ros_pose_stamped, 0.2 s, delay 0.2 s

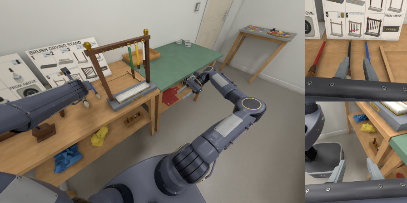R 421 -431 873, 4 80 -60, 100 -1 5, 50. L 632 165 987, 83 20 -53, 21 -98 -4, 33. Base. Camera 43 -34 1381, 60 -27 -75, -41 -91 0
right_pose: {position: {x: 0.4212, y: -0.4311, z: 0.8734}, orientation: {x: -0.628, y: -0.636, z: -0.333, w: 0.299}}
right_gripper: {position: 0.0496}
left_pose: {position: {x: 0.6317, y: 0.1649, z: 0.9869}, orientation: {x: -0.870, y: -0.082, z: -0.482, w: 0.067}}
left_gripper: {position: 0.0329}
base: {forward: 0.0000, left: 0.0000, turn_left: 0.000}

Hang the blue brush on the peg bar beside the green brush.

right_pose: {position: {x: 0.4212, y: -0.4308, z: 0.8736}, orientation: {x: -0.628, y: -0.636, z: -0.333, w: 0.300}}
left_pose: {position: {x: 0.7198, y: 0.1606, z: 0.9406}, orientation: {x: -0.899, y: -0.113, z: -0.419, w: 0.055}}
base: {forward: 0.0000, left: 0.0001, turn_left: 0.000}
